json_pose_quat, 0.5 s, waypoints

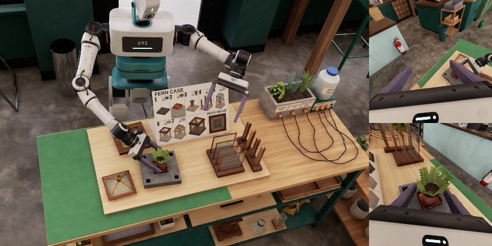R 653 80 85, 34 77 -54, 92 -40 0, 92. L 655 311 440, 69 -39 -61, -49 -87 1, 128. Base. Camera 1706 -90 1600, -65 15 -75, 11 99 11
{"right": {"position": [0.653, 0.080, 0.085], "rotation": [0.264, -0.735, -0.480, -0.401], "gripper": 0.092}, "left": {"position": [0.655, 0.311, 0.440], "rotation": [0.114, 0.869, -0.227, 0.424], "gripper": 0.128}, "base": [0.000, 0.000, 0.000]}

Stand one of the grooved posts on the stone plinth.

{"right": {"position": [0.622, -0.017, 0.135], "rotation": [0.264, -0.733, -0.479, -0.405], "gripper": 0.128}, "left": {"position": [0.652, 0.322, 0.475], "rotation": [0.040, 0.895, -0.082, 0.436], "gripper": 0.051}}
